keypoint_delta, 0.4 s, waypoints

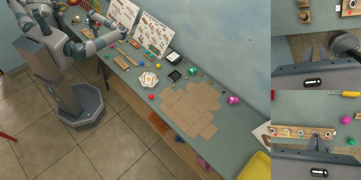R -392 1277 1421, 0 100 -1, 60 -1 -80, 8. L -774 1282 1613, 0 100 0, 70 0 -71, 25. Base. Camera 1364, 1 85 52, 100 -1 0

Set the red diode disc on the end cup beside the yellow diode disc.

R391505621504499496494500510 L500500500 B500500500
